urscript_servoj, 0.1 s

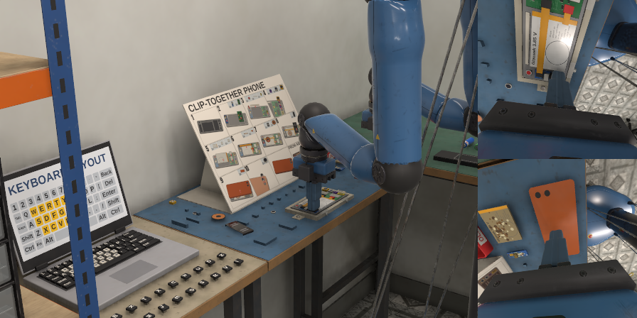R joints 11 -15 122 0 -107 -101, 332 -264 60, 0 0 -100, -100 1 0, 0. L joints -26 -14 115 0 -102 116, 321 96 30, 0 -1 -100, -100 0 0, 0. Torso joints 772. Base. Camera -528 1428 706, 60 -73 -33, -78 -62 -3
servoj([0.1891, -0.2585, 2.1271, -0.0012, -1.8708, -1.7544]) # right
rq_move(255) # right
servoj([-0.4571, -0.2377, 2.0139, 0.0047, -1.7728, 2.0313]) # left
rq_move(255) # left
set_torso([0.772])
set_base([0.000, 0.000, 0.0000])

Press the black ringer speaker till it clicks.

servoj([0.1874, -0.2539, 2.1232, -0.0016, -1.8733, -1.7530]) # right
servoj([-0.4545, -0.2380, 1.9846, 0.0061, -1.7472, 2.0287]) # left
set_base([0.000, 0.000, -0.0001])
